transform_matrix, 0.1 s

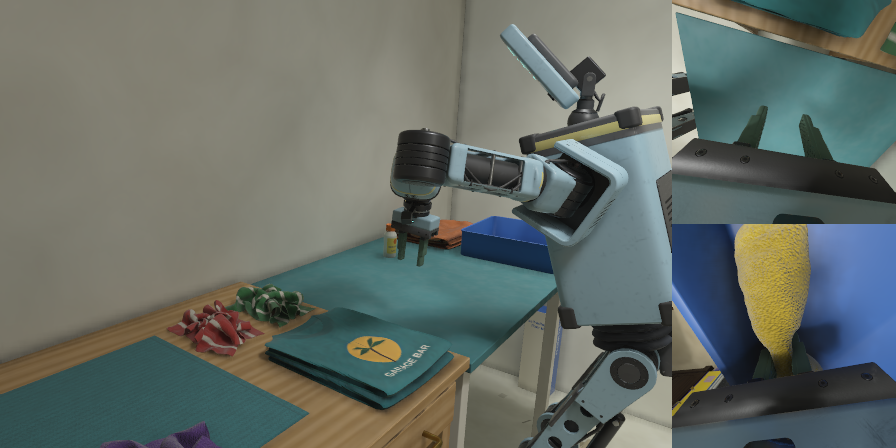R 244 -589 844, -16 0 -99, 99 -1 -16, 17. L 383 259 984, 10 -5 -99, 99 1 10, 46. Base. Camera -260 1378 1381, 60 -76 -24, -78 -63 2
right matrix: 0.005 0.988 -0.157 0.244 1.000 -0.005 -0.001 -0.589 -0.002 -0.157 -0.988 0.844; gripper: 0.017
left matrix: -0.008 0.995 0.102 0.383 0.999 0.013 -0.047 0.259 -0.048 0.102 -0.994 0.984; gripper: 0.046
base: 0.000 0.000 0.000

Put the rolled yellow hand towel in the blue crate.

right matrix: 0.005 0.988 -0.156 0.245 1.000 -0.005 -0.003 -0.589 -0.004 -0.156 -0.988 0.843; gripper: 0.008
left matrix: -0.008 0.995 0.102 0.383 0.999 0.013 -0.047 0.259 -0.049 0.101 -0.994 0.984
